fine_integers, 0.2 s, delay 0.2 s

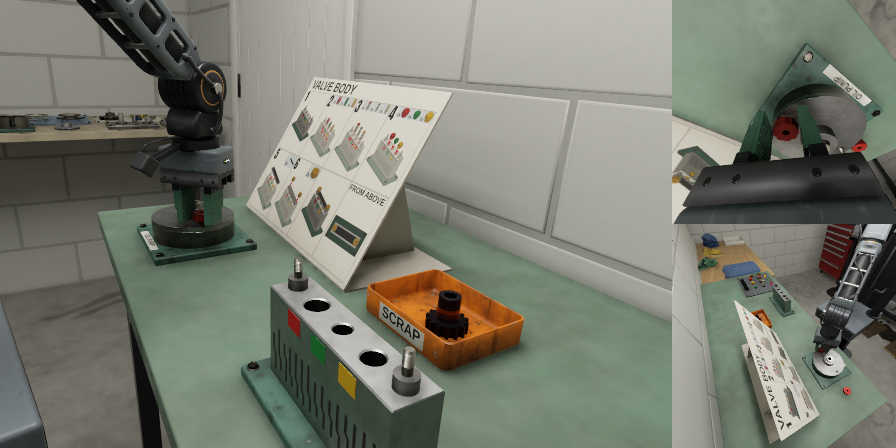R 444 166 67, 0 0 -100, -58 81 0, 34. Camera 154 -492 297, 62 72 -33, 77 -64 4
44423,16566,6686,9622,-29897,30,3384

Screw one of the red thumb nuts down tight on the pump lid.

45123,16319,6772,22497,-21858,124,3384
